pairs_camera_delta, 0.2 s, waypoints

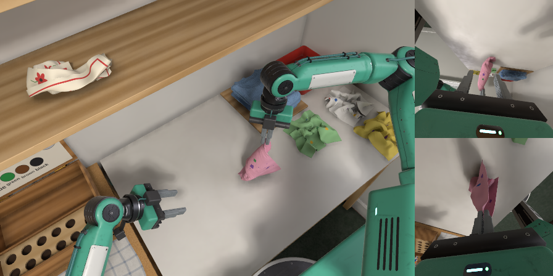R 174 5 858, -1 73 68, 97 18 -18, 3. L -86 180 804, 74 4 67, -46 -70 55, 50. Base. Camera 938, -7 -58 -81

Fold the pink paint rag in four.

R: position x=-4 y=-26 z=-55 rotation rx=-6.9 ry=+5.5 rz=+11.9 grip=-2 | L: position x=+20 y=+0 z=-8 rotation rx=+2.5 ry=+5.9 rz=-0.3 | base forward=+0 left=+0 turn_left=+0.0
